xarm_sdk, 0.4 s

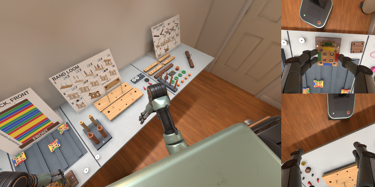R 394 -216 135, 0 0 -100, 0 100 0, 126, tips 0 -75 146, 12 74 147, -12 74 147. L 269 332 104, 0 0 -100, -38 92 0, 51, tips 0 34 145, 12 -33 147, -12 -33 147. Base. Camera 121 -27 787, 56 -23 -80, -38 -92 0
right.set_servo_cartesian([393.7, -216.1, 134.9, -180.0, -0.1, -180.0])
right.set_gripper_position(850)
right.move_thumb(0.0, -74.9, 145.6)
right.move_index(11.5, 73.6, 146.7)
right.move_middle(-11.5, 73.6, 146.7)
left.set_servo_cartesian([269.3, 331.6, 103.7, -180.0, -0.1, -157.5])
left.set_gripper_position(341)
left.move_thumb(0.0, 34.2, 145.4)
left.move_index(11.5, -33.4, 146.7)
left.move_middle(-11.5, -33.5, 146.8)
base.move(0.0, 0.0, 0.0)

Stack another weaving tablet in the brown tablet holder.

right.set_servo_cartesian([393.4, -216.1, 134.9, -180.0, -0.1, -180.0])
left.set_servo_cartesian([268.4, 330.5, 96.6, -179.6, 0.9, -157.5])
left.set_gripper_position(241)
left.move_thumb(0.0, 30.1, 144.7)
left.move_index(11.5, -29.8, 146.5)
left.move_middle(-11.5, -29.9, 146.5)
